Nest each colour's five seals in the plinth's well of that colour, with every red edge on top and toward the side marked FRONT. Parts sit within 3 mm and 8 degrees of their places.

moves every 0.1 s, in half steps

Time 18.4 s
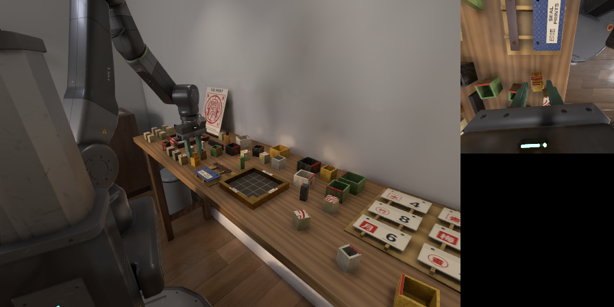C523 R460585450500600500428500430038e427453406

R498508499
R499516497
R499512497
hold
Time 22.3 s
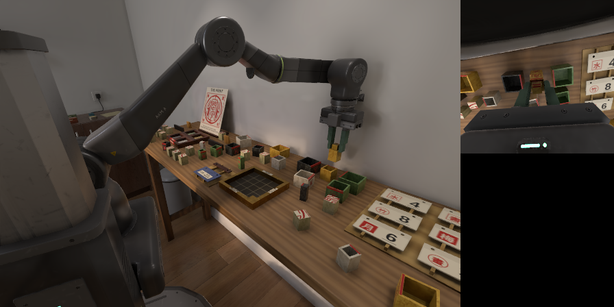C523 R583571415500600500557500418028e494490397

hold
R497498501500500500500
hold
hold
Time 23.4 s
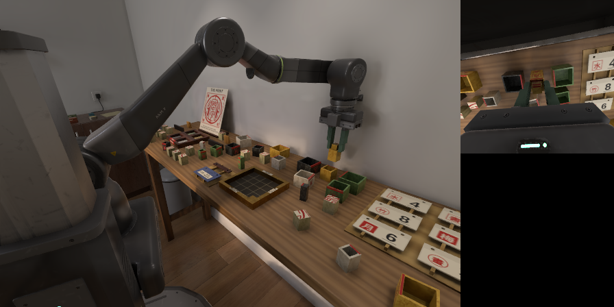C523 R583571415500600500557500418028e494490397

hold
hold
hold
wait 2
R484514492
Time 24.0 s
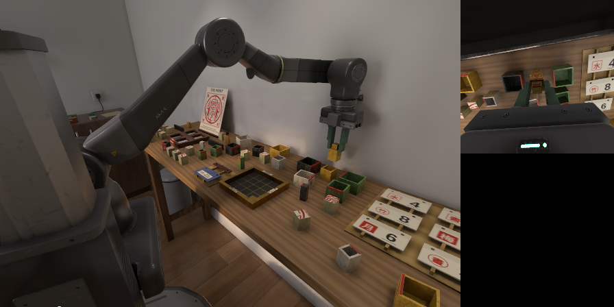C523 R583571415500600500557500418028e494490397

R472528484500498500500
R477528487
R489520494
R496520499
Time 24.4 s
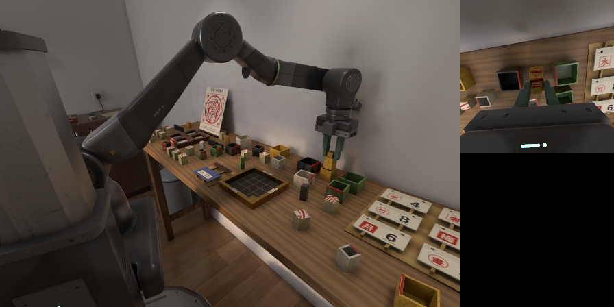C523 R579577413500600500558500419028e493488396

R498524499
R497530501
R497538501
R496540501
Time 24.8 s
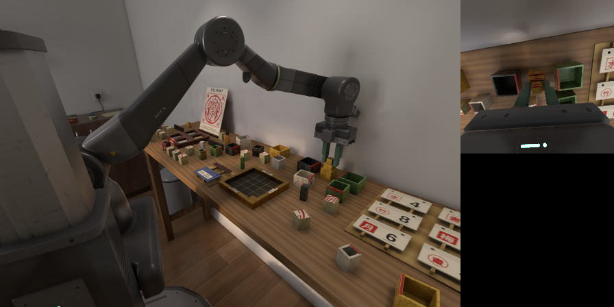C523 R579584413500600500558500419028e494490397

R496534499
R496528499
R498522499
R498522499
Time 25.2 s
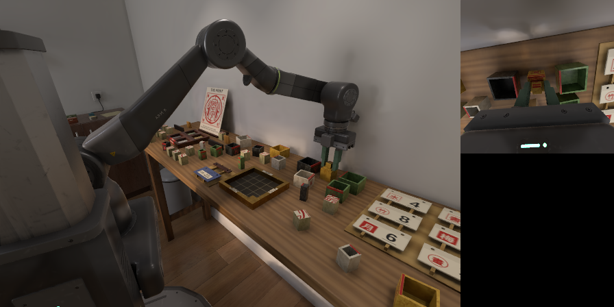C523 R579586412500600500558500419028e495491397

hold
hold
R498508499
R498500499500500500519
R498498499
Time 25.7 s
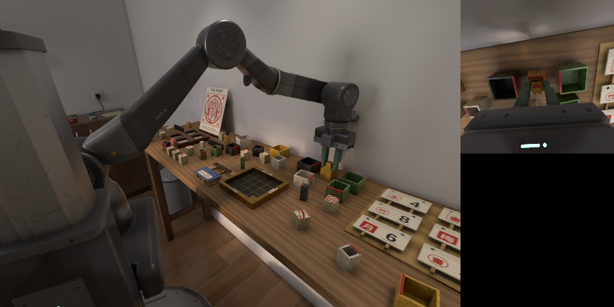C523 R579587413499600500558500419028e495492397

hold
hold
R497496501
hold
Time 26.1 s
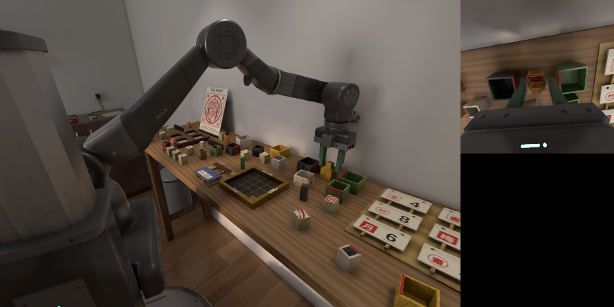C523 R579586412500600500558500418047e495491397

R497498501
R497504501
R497510501500502500460
R497508501500502500460
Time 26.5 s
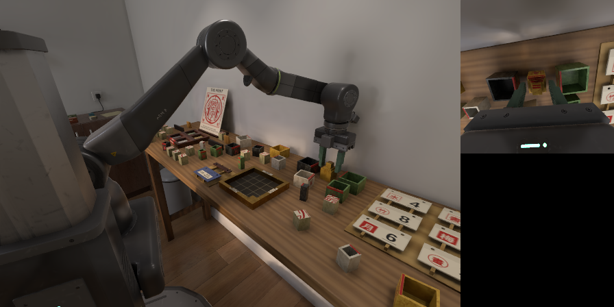C523 R579588413500600500558500418047e495492397

R497502501500500500460
hold
R498498499500500500490
R498498499500500500490
R498498499500500500490
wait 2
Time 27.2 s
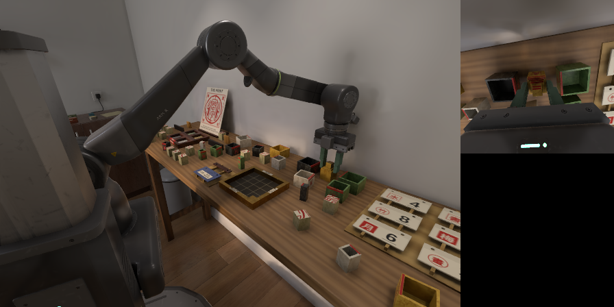C523 R579588413499600500558500418038e495492397

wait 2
R497468501
R498436495501496498500
R493420466501482498500
R489428430500464500500
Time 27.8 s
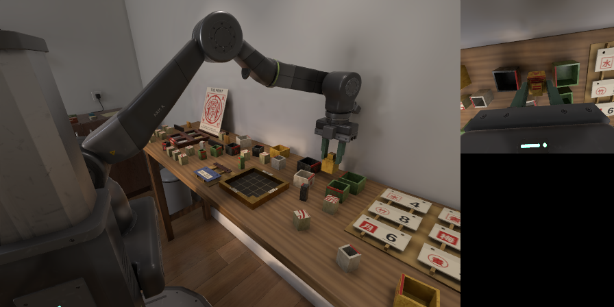C523 R579577410500600500562500422038e492486394

R489454400500450500500
R486480385500440500500
R486494380498438499500
R486496380498436499500
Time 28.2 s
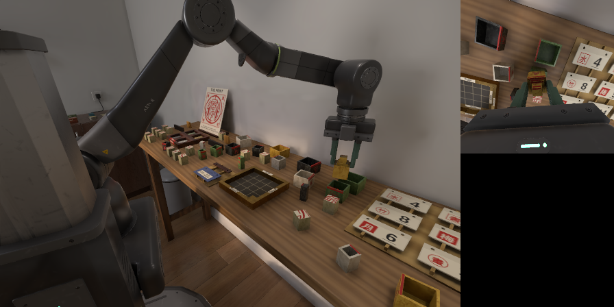C523 R576571386500600500589500454038e489478382

R486498380499436502500
R484498379500436500500
R484498379498436499500
R484496379498436499500
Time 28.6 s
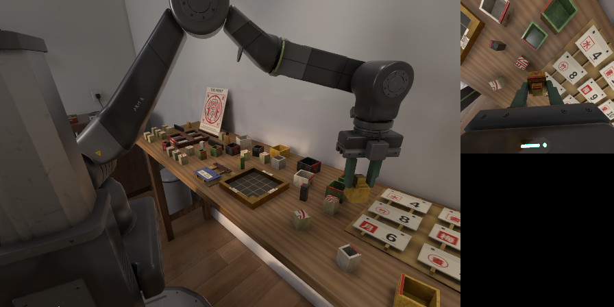C523 R573571359500600500600500501038e489475369

R486496380500436500500
R486496380500436500500
R486498380498436499500
R486498385498438499500
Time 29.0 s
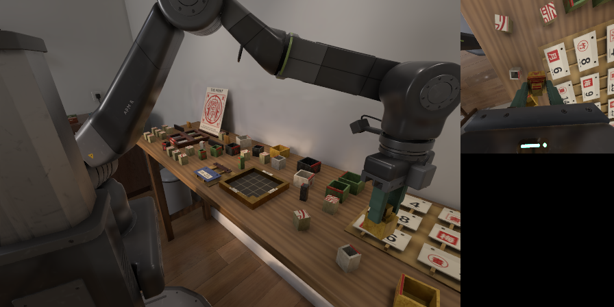C523 R570571332500600500588500548038e488475356

R486496402500448500500
R490496422500458500500
R491498448498470499500
R494498468498482499500
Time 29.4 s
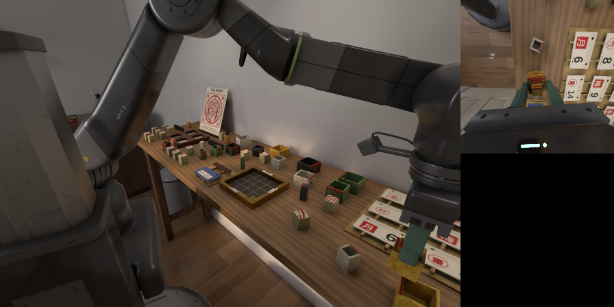C523 R568571314500600500568500573038e489477348

R497496486500492500500
hold
hold
hold
hold
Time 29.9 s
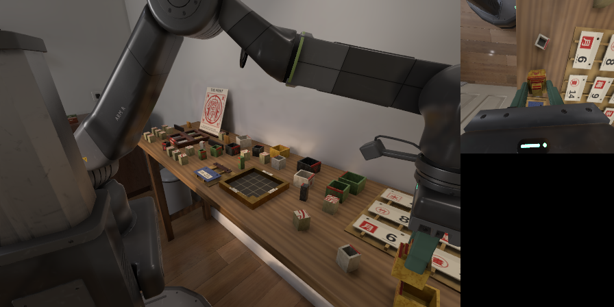C523 R568571312500600500565500576038e489478346

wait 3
R512512490
R524526481
R521528484
R508520494
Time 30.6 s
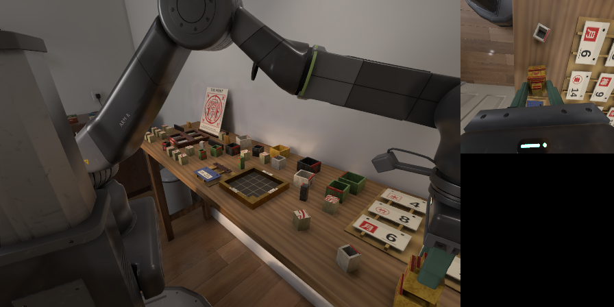C523 R572576309499600500565500576038e493483344

R500518500
R497522501
R497530501500498500500
R496538501
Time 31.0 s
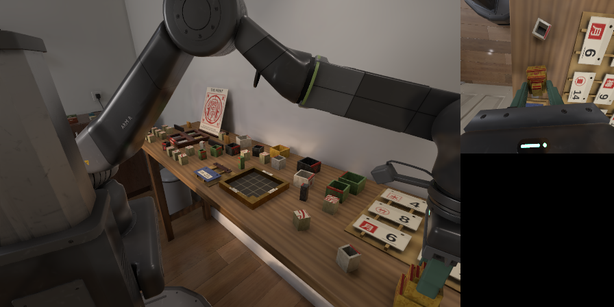C523 R573580309500600500565500576038e495485344

R496540501500500500500
R496534501
R497528501
R497524501
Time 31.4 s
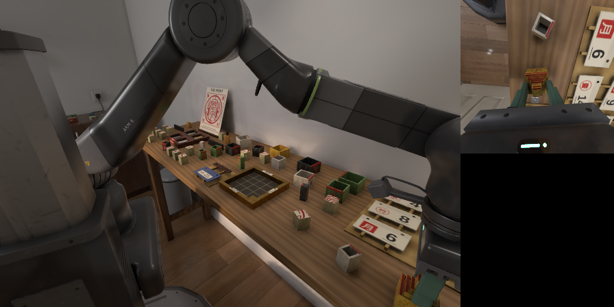C523 R572586309500600500565500576038e496487344

hold
R497518501
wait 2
R497508501
R497498501500500500519
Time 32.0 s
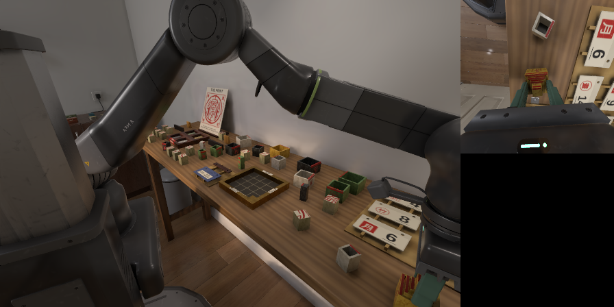C523 R572587309500600500565500576038e496487344

R496496501
hold
hold
hold
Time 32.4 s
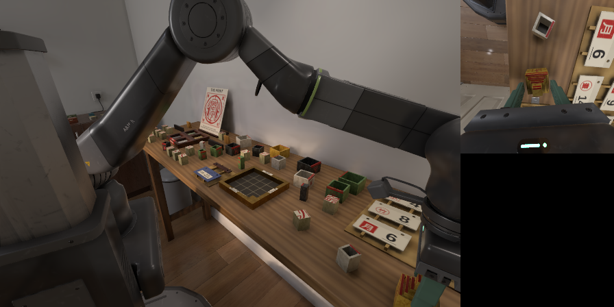C523 R572586309500600500565500576057e496487344

hold
hold
R499504504
R499510504500500500460
R497508503500500500460
